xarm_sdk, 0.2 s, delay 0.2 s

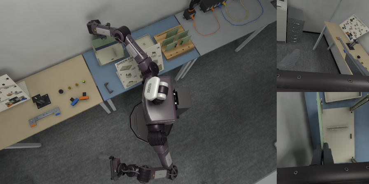R 406 -674 1002, -20 -7 -98, -32 95 0, 4. L 427 371 1179, 90 -13 -42, 2 -94 33, 110. Base. Camera 211 245 2406, -4 -27 -96, -100 8 2
right.set_servo_cartesian([405.9, -673.7, 1001.5, 179.9, -12.1, -161.4])
right.set_gripper_position(27)
left.set_servo_cartesian([426.8, 371.1, 1179.3, 141.8, -58.1, 34.7])
left.set_gripper_position(850)
base.move(0.0, 0.0, 0.0)

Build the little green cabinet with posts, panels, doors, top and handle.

right.set_servo_cartesian([405.8, -674.0, 942.3, 179.9, -11.9, -161.4])
right.set_gripper_position(3)
left.set_servo_cartesian([426.9, 371.1, 1179.2, 141.9, -58.1, 34.7])
